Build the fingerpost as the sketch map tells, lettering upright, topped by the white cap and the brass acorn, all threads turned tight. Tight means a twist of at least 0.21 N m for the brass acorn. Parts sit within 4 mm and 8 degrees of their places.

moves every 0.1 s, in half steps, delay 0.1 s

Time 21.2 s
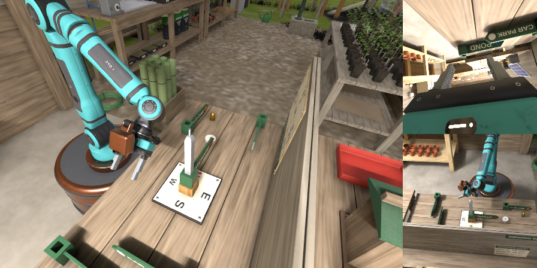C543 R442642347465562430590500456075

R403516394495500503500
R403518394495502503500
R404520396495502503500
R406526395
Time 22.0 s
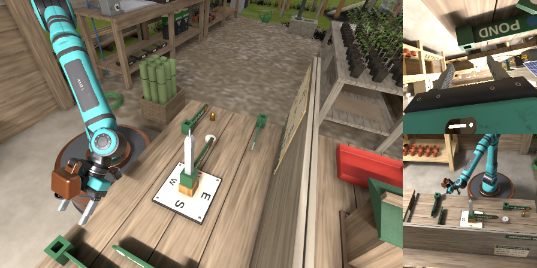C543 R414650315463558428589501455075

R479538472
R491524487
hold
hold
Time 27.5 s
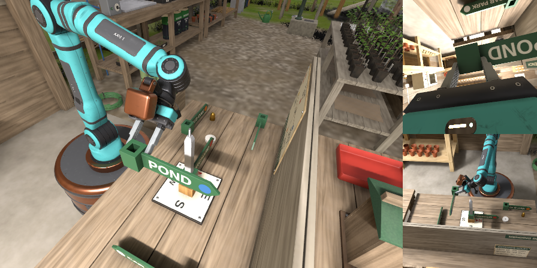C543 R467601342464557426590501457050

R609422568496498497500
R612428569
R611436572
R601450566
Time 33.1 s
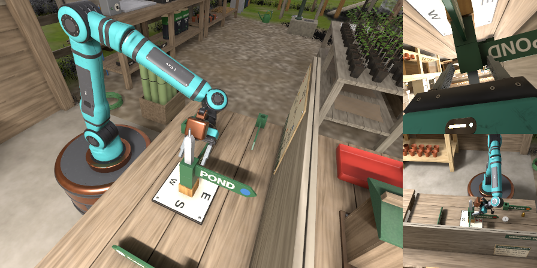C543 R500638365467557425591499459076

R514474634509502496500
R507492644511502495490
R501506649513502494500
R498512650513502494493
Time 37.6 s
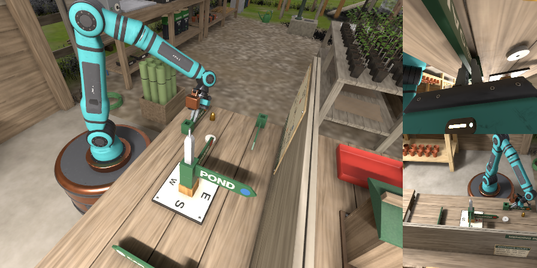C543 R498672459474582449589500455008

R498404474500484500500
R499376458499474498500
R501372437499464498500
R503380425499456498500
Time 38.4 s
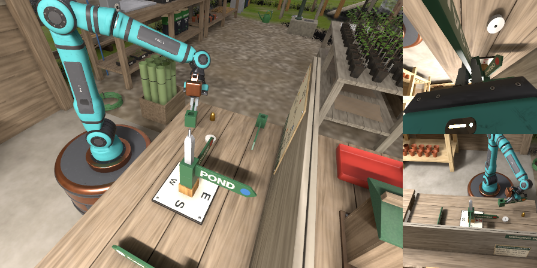C543 R499643442493582444599500488008

R501418420500450498500
R503420420498448498500
R502420422498448500500
R504422424498448500500
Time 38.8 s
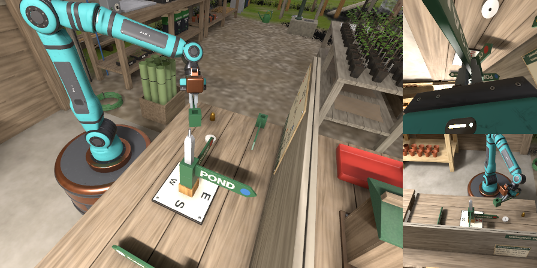C543 R499631429509583444599500516008

R503424427498450500500
R503426430501450498500
R504430434499450497500
R505432439499450497500
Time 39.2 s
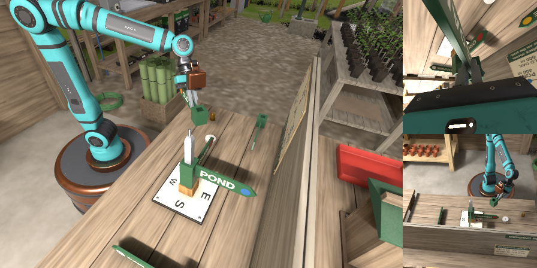C543 R500620418524583449590500543008

R504436444498450499500
R505440447498450499500
R506444450498450499500
R507446454498450499500
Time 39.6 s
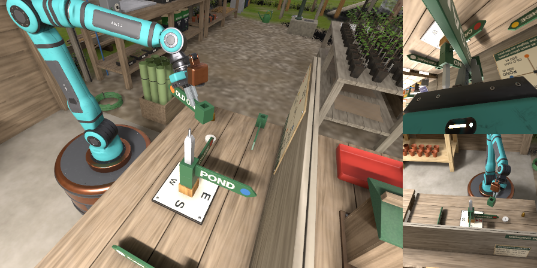C543 R501611409537583458575500566008

R505448457499450499500
R505450461499450499500
R503452462499450498500
R503456462499450498500
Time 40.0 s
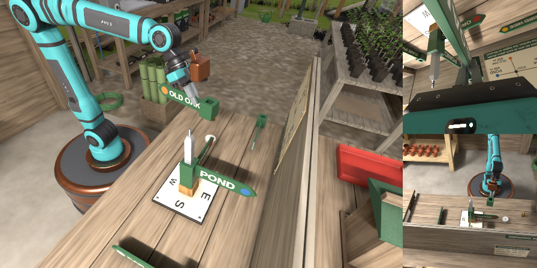C543 R503603402548583470554500584008

R503456461499448498500
R500458460499448498500
R498458458499450498500
R496460455499450498500
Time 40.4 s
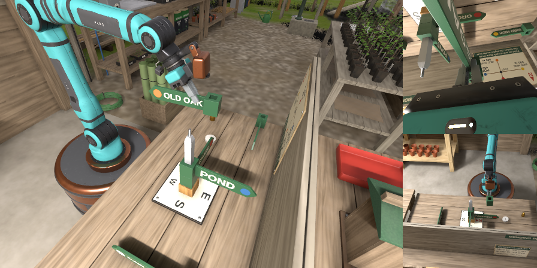C543 R503597396555582485527500596008

R494460452500450500500
R491460451500450500500
R490460447500450500500
R488460442500450498500
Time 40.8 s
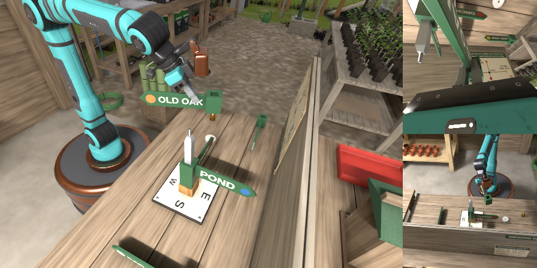C543 R503592388556583500500499600008

R484462439500450498500
R483466436500450500500
R481468436500450500500
R481470436500450500500
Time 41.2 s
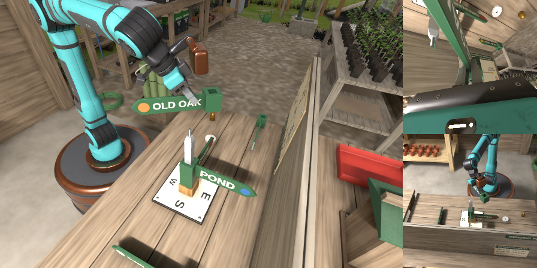C543 R501586379555582516472499596008

R479474434500450500500
R479478433500450500500
R479484434500450500500
R481488436500448500500
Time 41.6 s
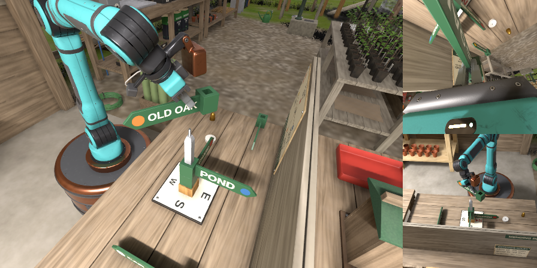C543 R498583368548582530447500585008

R482492437500450500500
R483498438500450500500
R482504440500450500500
R483510442500450500500
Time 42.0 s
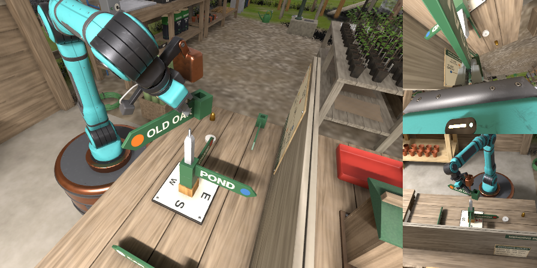C543 R495582358538582543426500567008

R486514449500456500500
R490516458500462500500
R492518472501472502500
R493518483499482503500
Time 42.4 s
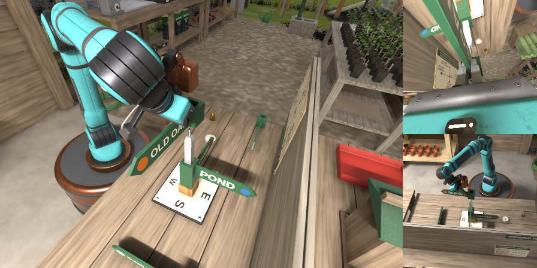C543 R493585350527582550412500547008

R495510491500490500500
R498504496500496500500
hold
hold
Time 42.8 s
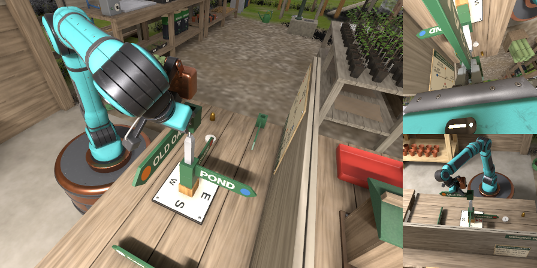C543 R492587348523582552409500541008

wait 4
R500494504
hold
hold
R500510504
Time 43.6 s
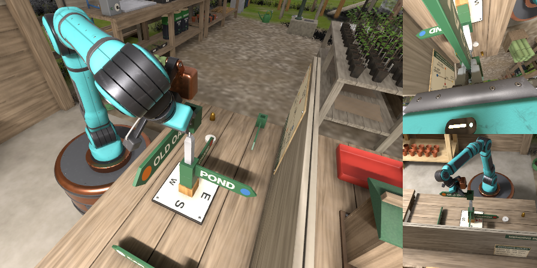C543 R493587348523582552409500541008

R500526504
R498542505
R498548505
R497548503
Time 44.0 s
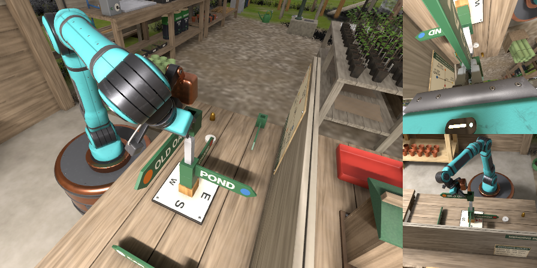C543 R493592348523582552409500541008

R498546501
R498544501
R498544501
R499552503
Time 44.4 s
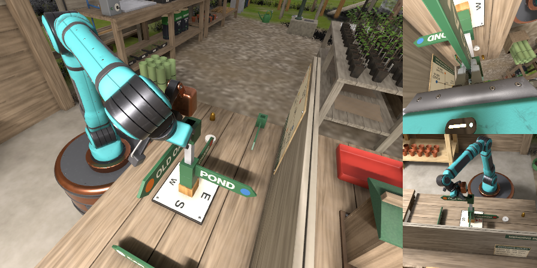C543 R493600348523582552409500541008

R499564503
R499584503
R499596503
R499592503
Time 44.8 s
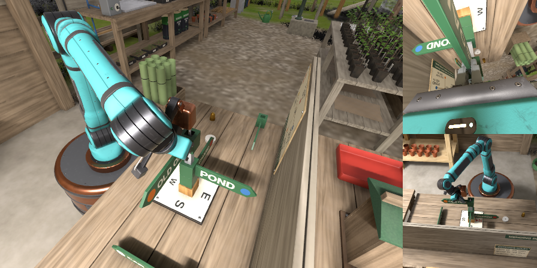C543 R493611348523582552409500541008

R499580503
R499558503
R499540503
hold
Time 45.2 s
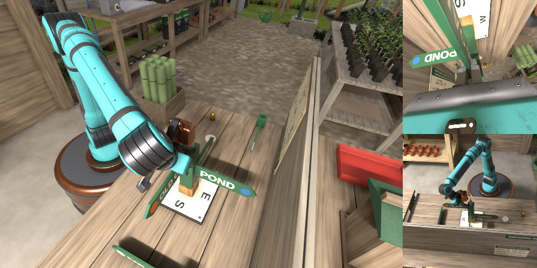C543 R493625348523582552409500541008

hold
hold
R500500504500500500532
hold
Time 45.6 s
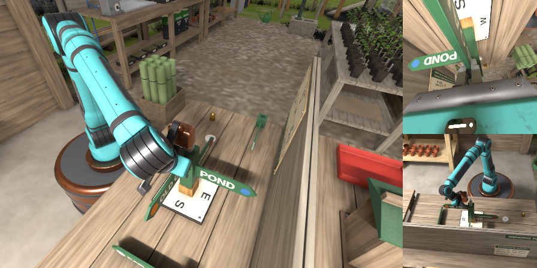C543 R492627348523582552409500541008

hold
hold
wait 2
R499472487
R502448475
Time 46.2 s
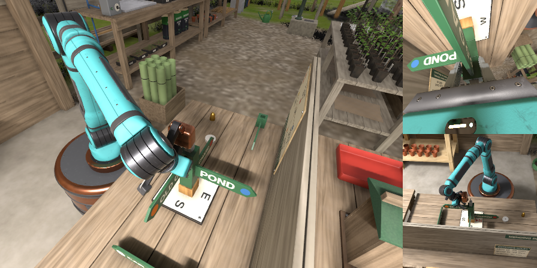C543 R493627349523582552409500541040

R527422463501500497500
R559416465503500497500
R595434487505500498500
R620460518507500497500
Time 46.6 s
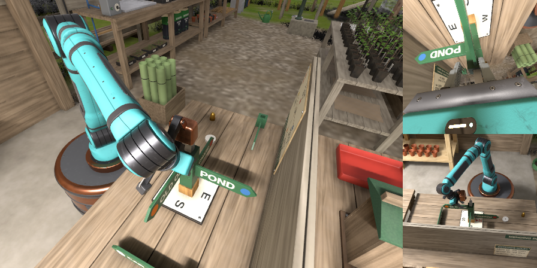C543 R496617344524582552409500541040

R630490553507500497500
R629508576507502497500
R618522591507502497500
R612528601
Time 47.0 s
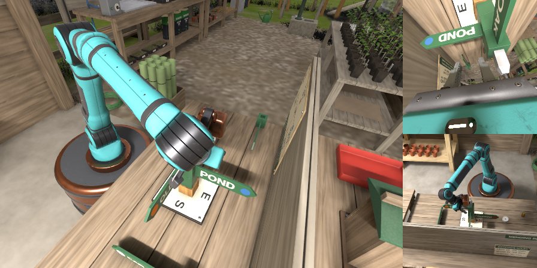C543 R515614348525580555409500541040

R605532608505500496500
R599532615505500496500
R593534620506500495500
R589534622
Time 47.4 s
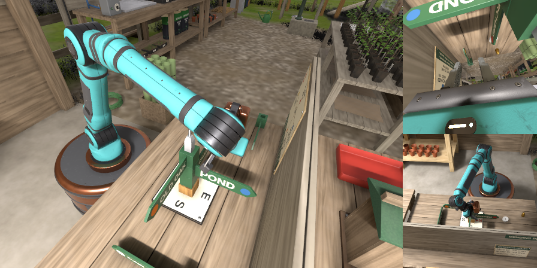C543 R532618364526578557409500542040

R583532625505500496500
R580532626505500498500
R576532628505498498500
R574534629505498498500
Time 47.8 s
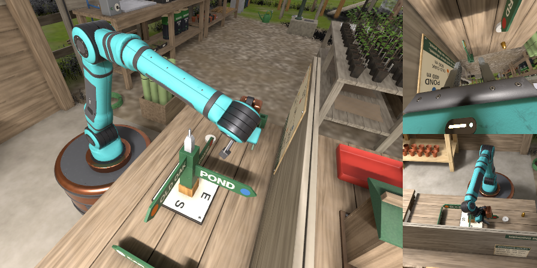C543 R546624383527576559409500542040

R572536630505498498500
R571538628
R572540628505500498500
R571542626
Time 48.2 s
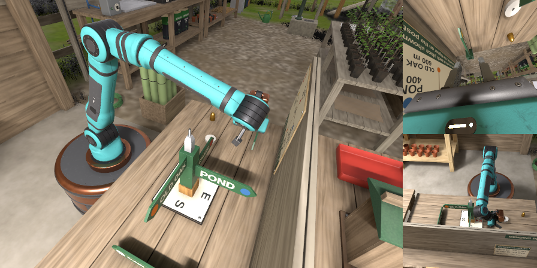C543 R558630404527574562409500541040

R573542625503498497500
R572542623503498497500
R572544623503498497500
R570546622
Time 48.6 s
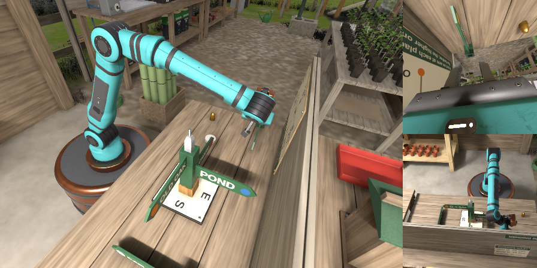C543 R570637423527573563408500540040

R569552620504498498500
R565558616
R555562598
R541562576
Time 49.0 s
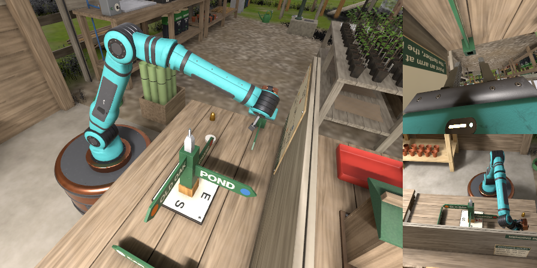C543 R581645443527572564408500539040

R523552549
R512542528
R504524516
hold
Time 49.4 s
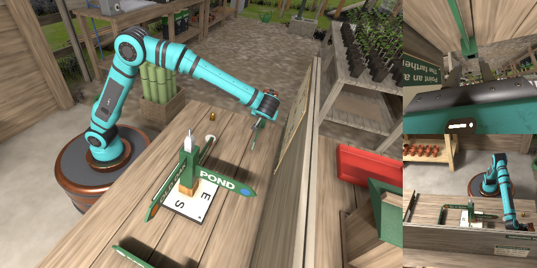C543 R587655453527571565408500539040

R499502503
hold
hold
hold
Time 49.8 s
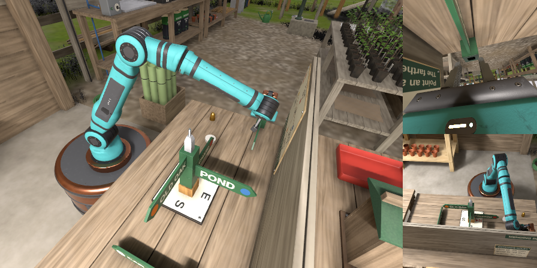C543 R587657454527571565408500539040

R497496499
R497496497
hold
R497496497
hold
R497496499
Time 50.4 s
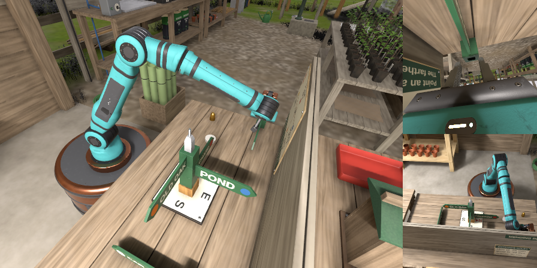C543 R587657453527571565408500539040

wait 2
R502510510
R506524519502500499500
R507546527
R508558529
R505558522
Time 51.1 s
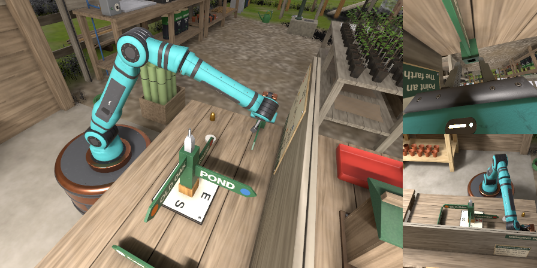C543 R588660456527571565408500539040

R504548514
R500532506
R499518503
R498508501
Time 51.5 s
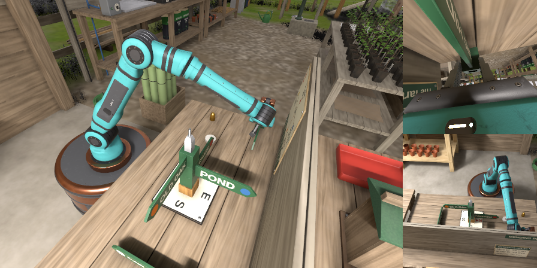C543 R589669458528571565408500539040

hold
hold
R498498501500500500460
hold
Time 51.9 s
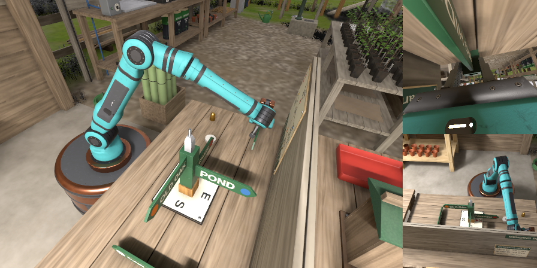C543 R589670458528571565408500539040

hold
hold
R497496499
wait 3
R495470498
R491440493500504500500
